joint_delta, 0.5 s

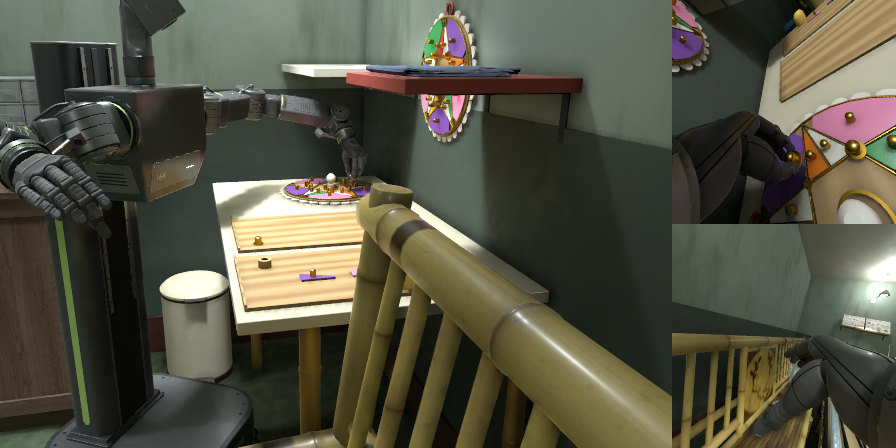R joints 114 125 -96 122 53 -37 61, 390 -575 259, 72 1 -69, 53 -65 54, 81, tips 13 -10 103, 18 89 104, 3 90 105, -11 90 102, -24 88 86. L joints 79 98 -92 67 134 -68 -80, 360 623 69, 1 -1 -100, -80 60 -1, 10, tips 13 -27 104, 20 -50 106, 5 -49 106, -9 -34 53, -18 -33 48. Torso joints 575. Base. Camera 815 -1084 437, -27 92 -29, 96 29 1

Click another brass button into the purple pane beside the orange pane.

R500500500500499499501500i500500500m500500500r500500500 L487475480420534470426490t500495499i500502500m500502499r500500501l500500500 B500500500
